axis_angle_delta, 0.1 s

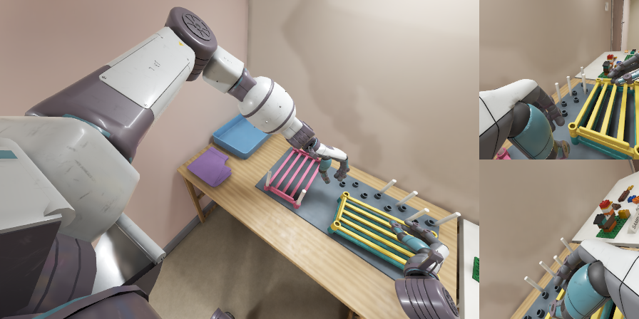R 644 -270 161, 77 50 -40, 50 -86 -11, 27, tips 21 34 153, 30 81 155, 6 82 155. L 712 -23 159, -13 -39 -91, -73 66 -18, 27, tips 22 -34 153, 30 -82 154, 6 -81 154. Base. Camera 143 45 760, 54 38 -75, 58 -82 0

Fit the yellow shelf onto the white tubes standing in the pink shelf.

right position: 0.8 -3.5 -0.6; rotation: -0.44 0.63 -0.64 3.9; gripper: 2.7; thumb: 0.0 0.0 0.0; index: 0.0 0.0 0.0; middle: 0.0 0.0 0.0
left position: -1.5 -1.8 -0.7; rotation: 0.48 -0.26 -0.84 10.2; gripper: 2.7; thumb: 0.0 0.0 0.0
base: 0.0 0.0 0.0
